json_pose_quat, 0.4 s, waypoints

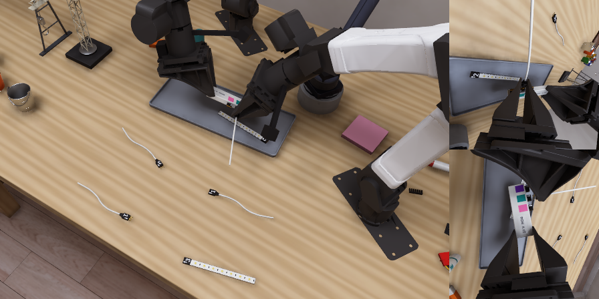R 254 -51 94, -3 37 -93, 48 82 31, 31. L 230 26 78, 44 -43 -79, 57 -55 62, 11. Camera 505 520 741, -26 -52 -81, -91 42 2
{"right": {"position": [0.254, -0.051, 0.094], "rotation": [0.060, -0.239, -0.953, -0.177], "gripper": 0.031}, "left": {"position": [0.230, 0.026, 0.078], "rotation": [0.300, 0.871, 0.369, 0.126], "gripper": 0.011}}

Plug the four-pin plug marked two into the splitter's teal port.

{"right": {"rotation": [0.059, -0.239, -0.953, -0.176], "gripper": 0.021}, "left": {"position": [0.229, 0.025, 0.077], "rotation": [0.301, 0.871, 0.368, 0.123], "gripper": 0.001}}
